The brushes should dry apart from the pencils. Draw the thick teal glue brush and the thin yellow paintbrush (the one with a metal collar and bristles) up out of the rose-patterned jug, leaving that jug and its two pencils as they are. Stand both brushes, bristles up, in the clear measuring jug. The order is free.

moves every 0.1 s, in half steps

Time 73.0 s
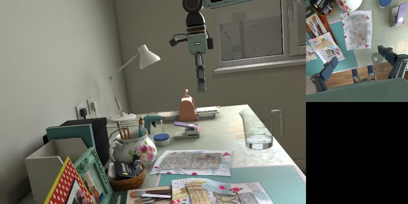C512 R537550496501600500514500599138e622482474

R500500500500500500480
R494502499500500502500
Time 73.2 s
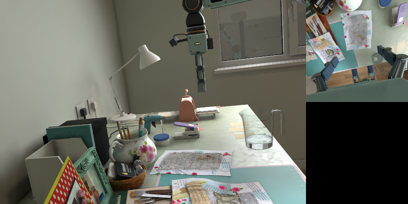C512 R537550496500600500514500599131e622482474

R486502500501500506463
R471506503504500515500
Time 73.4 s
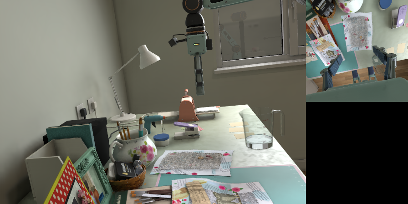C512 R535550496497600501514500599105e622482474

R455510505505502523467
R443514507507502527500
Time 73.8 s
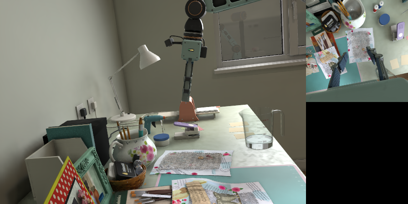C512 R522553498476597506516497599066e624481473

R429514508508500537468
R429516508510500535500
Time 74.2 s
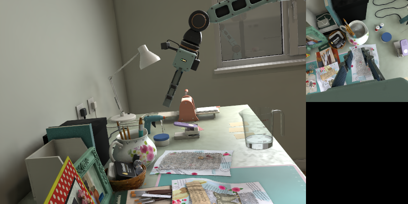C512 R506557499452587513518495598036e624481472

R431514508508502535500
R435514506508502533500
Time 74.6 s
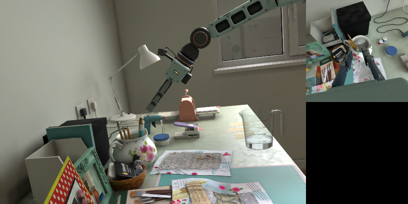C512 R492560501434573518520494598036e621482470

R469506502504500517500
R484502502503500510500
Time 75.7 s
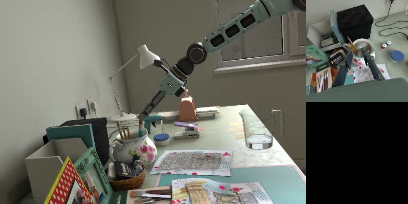C512 R485569502430569519521494598036e613488471

R479538506498500502500
R485526504
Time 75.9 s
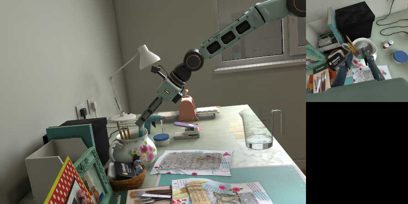C512 R482573503430568519521494598036e610491472

R489522505500500500500
R496512502
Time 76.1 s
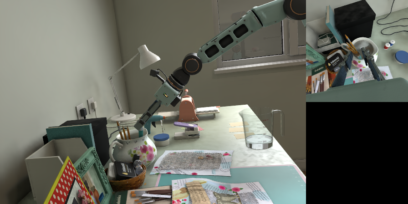C512 R481576503430569519521494598036e609492472

hold
R500500500
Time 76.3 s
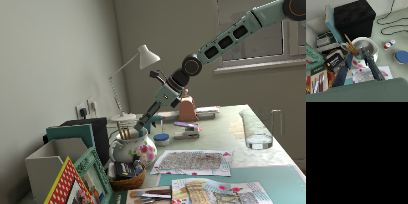C512 R481577503430569519521494598036e608492472

R500500500500500500464
R500500500
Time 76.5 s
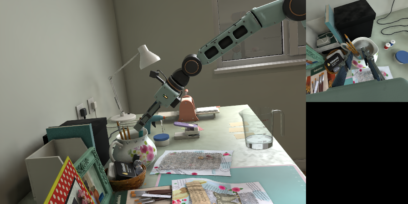C512 R481577503430569519521494598033e608492472

hold
hold
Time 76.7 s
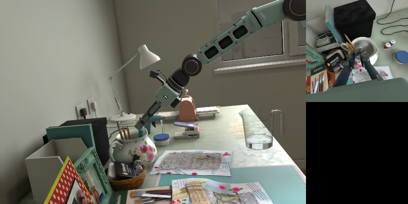C512 R481576503430569519521494598014e608492472

hold
hold
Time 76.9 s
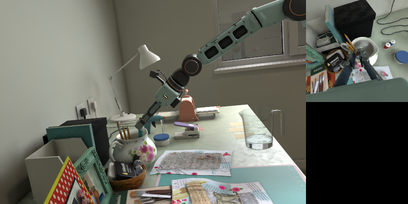C512 R481576503430569519521494598014e608492472

hold
hold
R498486500
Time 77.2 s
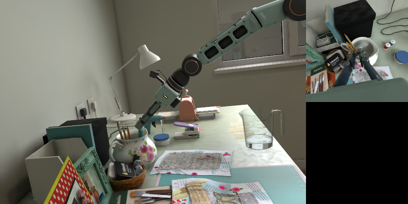C512 R481576503430569519521494598014e608492472

R498470502
R496450503
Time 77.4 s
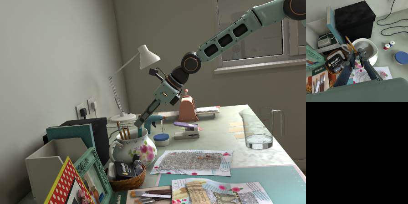C512 R481573503430569519521494598014e609492472

R493436507
R491418509
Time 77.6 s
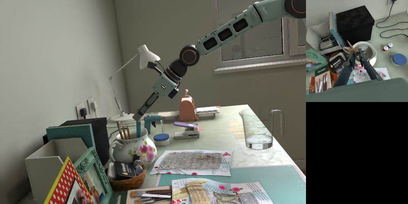C512 R480566504430569519521494598014e610491473

R489404511
R487396510
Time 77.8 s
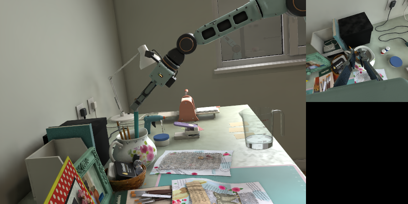C512 R479556505430569519521494598014e612490473

R490398513500502502500
R514408514500514502500
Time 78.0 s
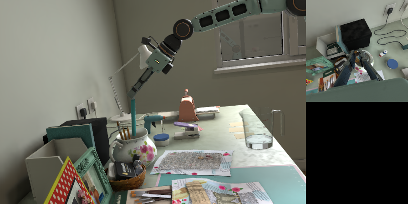C512 R477545507430569519521495598014e612489474

R541426511502526502500
R560456505504532502500
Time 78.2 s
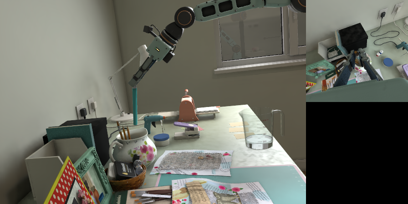C512 R482536508431568526530495595014e615486470

R572486505502536502500
R578500505502538502500
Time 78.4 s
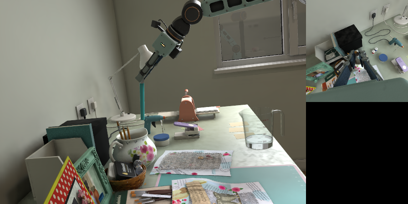C512 R489534509434567535543494590014e621482464

R578502505502538500500
R578504505500540500500
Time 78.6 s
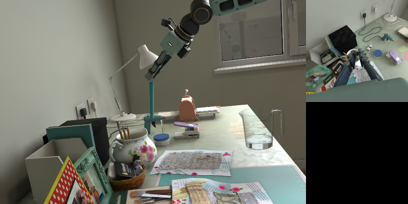C512 R498534509439566544555494583014e626479459

R576504503500540500500
R576502503502538500500
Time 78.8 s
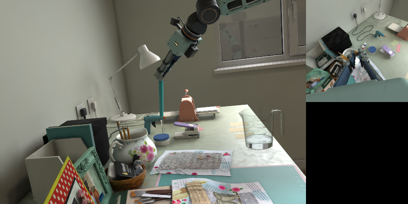C512 R507534509446566553566495575014e630478454

R578504503502538500500
R580504504502538502500
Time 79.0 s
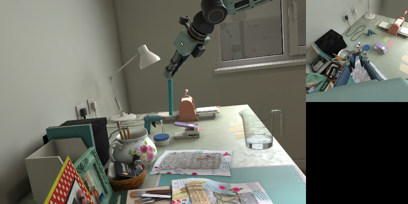C512 R515534510454565560576495565014e633477451

R578504503502538500500
R578504503502540500500
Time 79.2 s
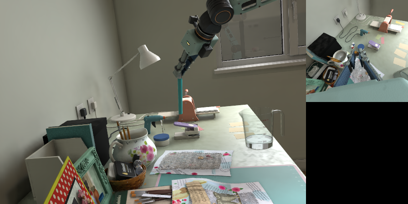C512 R524534510462564567584495553014e636476449

R578504503500540500500
R578504501500538500500
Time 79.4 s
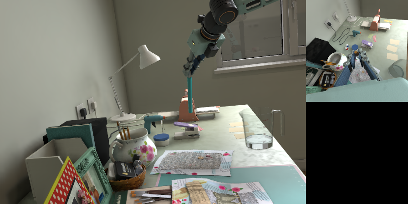C512 R532534510471564572591496540014e638475448

R578504503502538500500
R578504501502538500500
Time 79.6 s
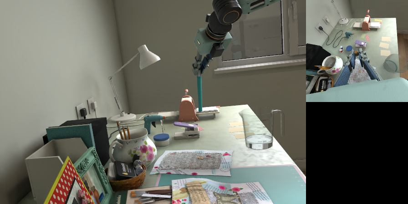C512 R541535511481563575596496527014e640475447

R578502501502538500500
R580504502502538500500
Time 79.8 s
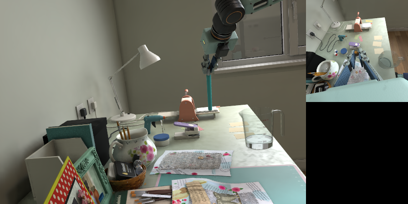C512 R549534511491563578599497513014e641474447

R580504504500540500500
R578504501500540500500
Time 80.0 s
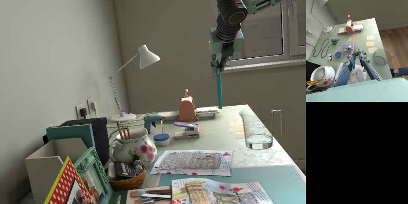C512 R558535511502562578600498499014e642474447

R578504501502538500500
R578504501502538500500
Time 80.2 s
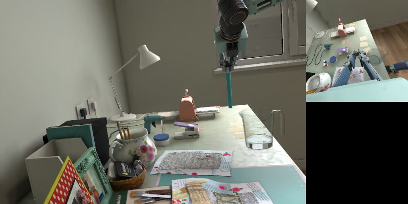C512 R567535511513562578599498485014e643474447

R578502501500538502500
R574504501500536502500
